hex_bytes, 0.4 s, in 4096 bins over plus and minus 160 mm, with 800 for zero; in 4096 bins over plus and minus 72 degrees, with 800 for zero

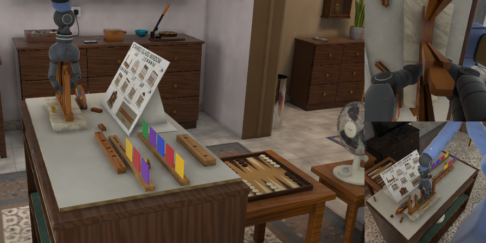R -432 471 1647, -4 100 -2, -92 -5 -39, 0, tips 0 -11 177, 15 11 178, -15 9 178. Base. Camera 610, 1 34 94, 100 -4 0

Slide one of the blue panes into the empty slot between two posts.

7FC8028027FF8007F9FC880077D82A80086781E80087181F800800800
